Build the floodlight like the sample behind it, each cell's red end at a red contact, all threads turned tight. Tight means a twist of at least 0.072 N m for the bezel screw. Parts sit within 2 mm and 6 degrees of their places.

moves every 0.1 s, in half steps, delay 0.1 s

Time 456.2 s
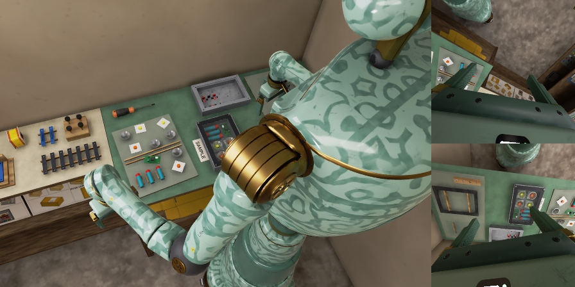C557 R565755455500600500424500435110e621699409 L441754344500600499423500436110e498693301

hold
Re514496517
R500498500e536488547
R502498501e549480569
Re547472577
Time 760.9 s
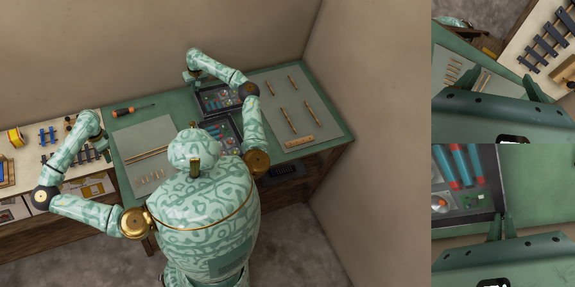C557 R492824530502600502405502468008e550773487 L401809429500600500432500574090e373774366

R500498500502614501500
R500498500502614501500
R500498500502614501500e497472492
R500498500502614501500
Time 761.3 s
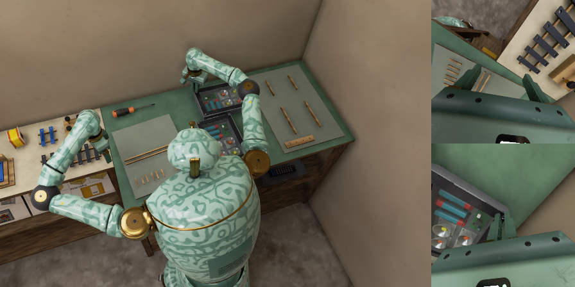C557 R492824530502600501412501548008e549768486 L401809430500600500432500574090e373774366

R500498500502606501500
R500498500502568501500
hold
hold
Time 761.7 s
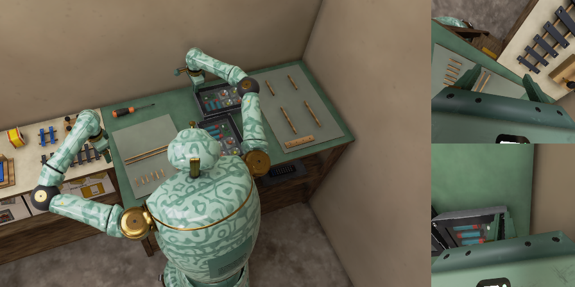C557 R492824531502600501456500590008e548764484 L401809430500600500432500574090e373774366

hold
R501498498500454500507
R501498498500408500500
R501498498501388498500
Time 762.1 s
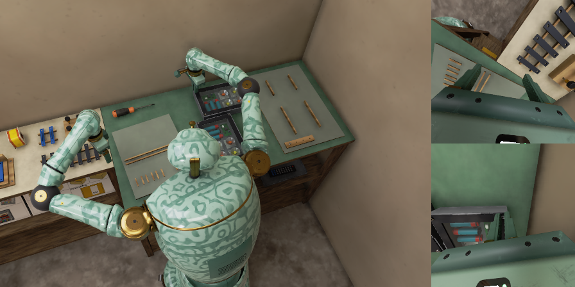C557 R492824530502600501438500579016e548765485 L401809430500600500432500574090e373774366

R503500500500386497500
R502498501500386497500
R500498500498386499500e500516503
R500498497498386499500
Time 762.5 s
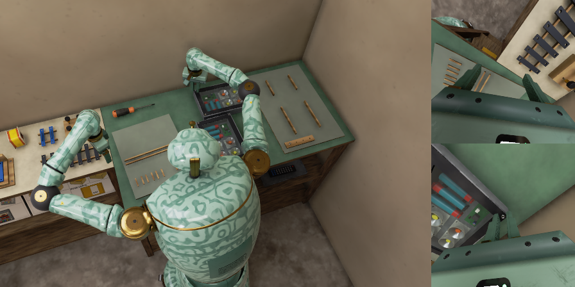C557 R492824531502600502400502508015e549770486 L401809430500600500432500574090e373774366

R501498498498386499500
R501500498498386499500
R500500500500386500500
R501500498501384498500
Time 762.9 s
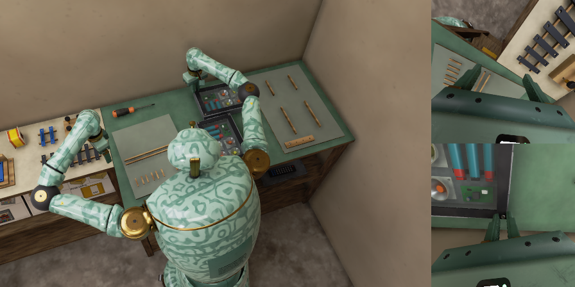C557 R492824531502600501427502432015e550774487 L401809430500600500432500574090e373774366

R501500498501386498500
R501498498498386499500
R501498498498386499500
R501498498500386497500
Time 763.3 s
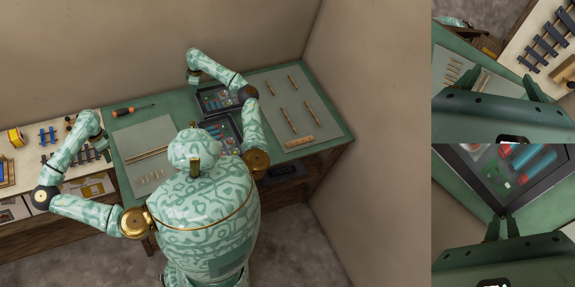C557 R492824531501600501501501400015e550779487 L401809430500600500432500574090e373774366

R500500500501386498500
R500500500500386500500
R500498497498400499485
R501498498500478500500
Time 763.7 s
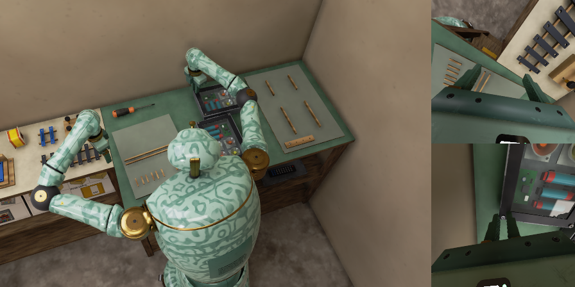C557 R492824531501600501574500432015e549784487 L401809430500600500432500574090e373774366

R500498500502562501500
R500498500502606501500
R500498500500614500500e504470498
R500498500502616501500
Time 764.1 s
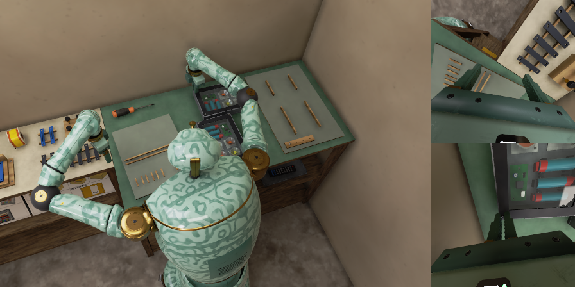C557 R492824531501600502540501408008e549782487 L401808429500600500433500574090e373774366

R500498500502616501500
R500498500502614501500
R500498500502614501500
R500498500502614501500
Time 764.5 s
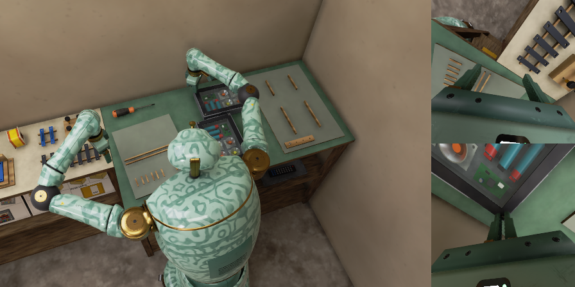C557 R492824530502600502460502408008e550777487 L401809429500600500432500574090e373774366

R499498502502614501500
R499498502502614501500
R499498502503616503500
R499498502503616503500
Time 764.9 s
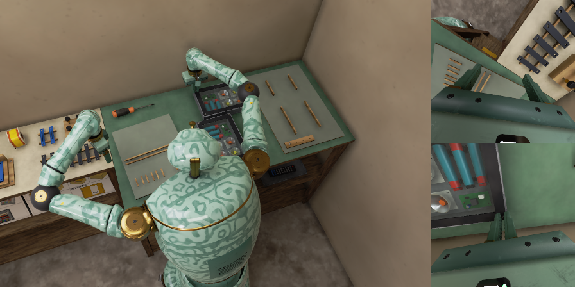C557 R492824530502600501405503468008e549773487 L401808429500600500432500574090e373774366

R499498502503614503500e501472493
R500498500502614501500
R500498500502614501500
R500498500502614501500
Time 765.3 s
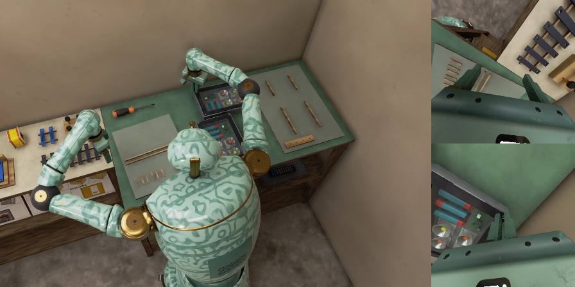C557 R492824530502600501412501548008e549768486 L401809429500600500432500574090e373774366

R500496500502608501500
R500496500502570501500
hold
hold
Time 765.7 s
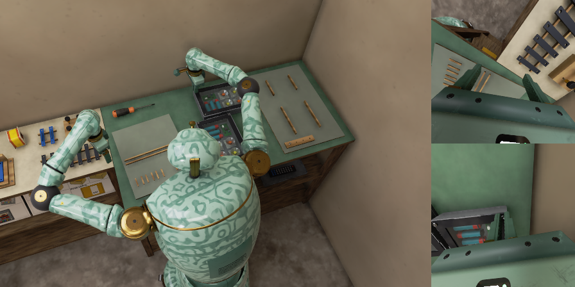C557 R492824530502600501456500590008e548764485 L401809430500600500432500574090e373774366

hold
hold
R502496501500454500510
R502496501500408500508
R501498498501386498500e506516505
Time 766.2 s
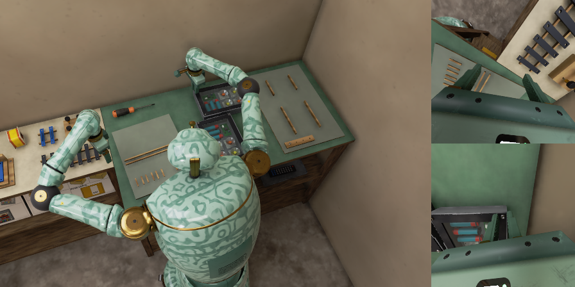C557 R492824531502600501438500579016e548765485 L401808430500600500432500574090e373774366

R501502498501386498500
R501500498498386499500
R501500498498386499500
R501498498500386497500
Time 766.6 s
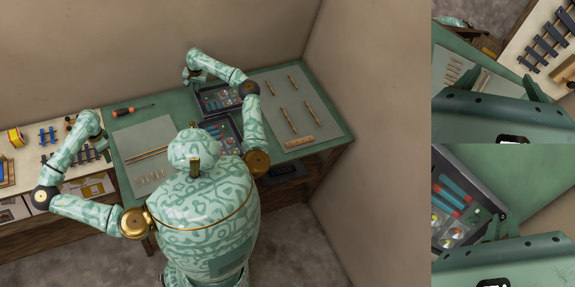C557 R492824531502600502400502508016e549769486 L401809430500600500432500574090e373774366

R501498498501386498500
R501500498498386499500
R500500500498386499500
R500498500498386499500
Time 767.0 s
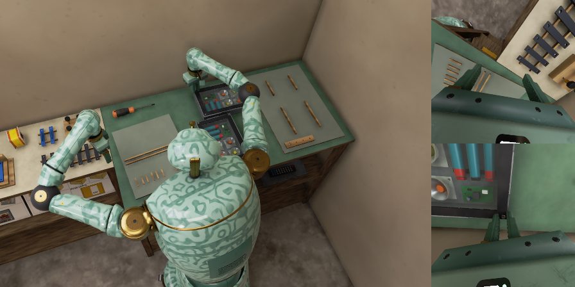C557 R492824531502600502427502432016e550774487 L401809430500600500432500574090e373774366

R501498498501386498500e500514503
R501500498501386498500
R501498498498386499500
R501500498498386499500
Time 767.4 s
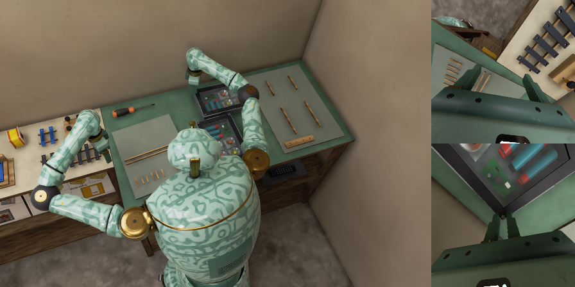C557 R492824531501600502500502400016e550778487 L401808430500600500432500574090e373774366

R501498498498386499500
R501498498501386498500
R500498500501392498484
R498500499500430500500
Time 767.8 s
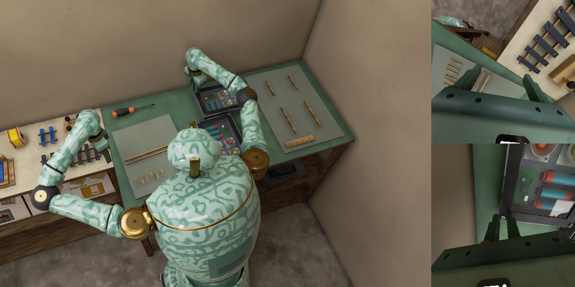C557 R492824531501600502574500432016e549783488 L401809430500600500432500574090e373774366

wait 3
R501500498500500500500
hold
hold
R500500497500532500500
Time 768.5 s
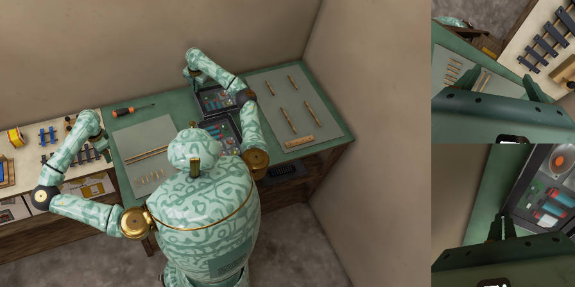C557 R492824531501600502586500449007e548785488 L401809430500600500432500574090e373774366

R500500497500564500500
R500500497502580501500
R500500497502582501500
R500498497500582503500
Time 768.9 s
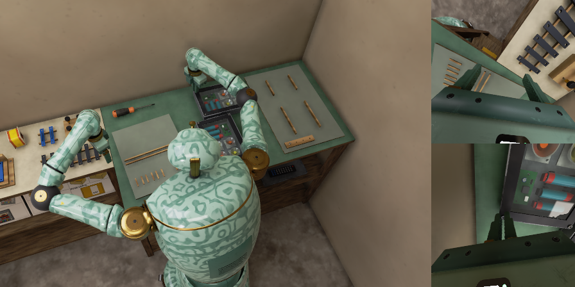C557 R492824531502600502562500422007e549783487 L401809430500600500433500574090e373774366

R498498499499578502500
R500498500500480500500
R503498500501448498500
hold
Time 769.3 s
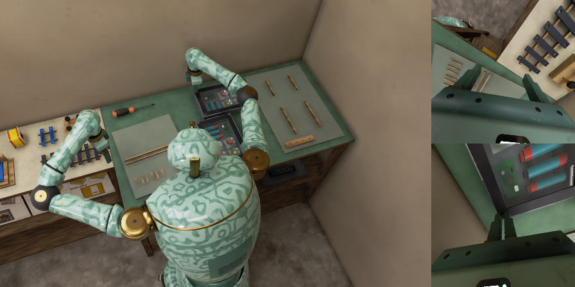C557 R492824531502600501533501406007e549781487 L401809429500600500432500574090e373774366

hold
hold
R500498500502538501500
R500498500502574501500
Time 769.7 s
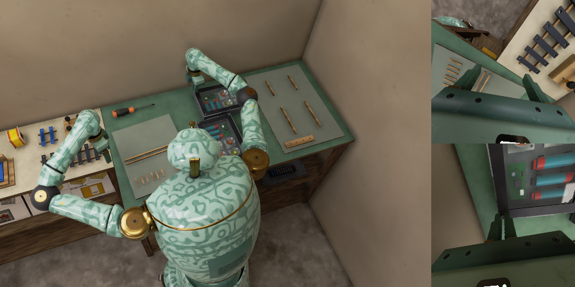C557 R492824531502600502543501410007e549782487 L401809430500600500432500574090e373774366

R500498500502592501500
R502498501502594501500
R502498501502594501500
R502500501502594501500
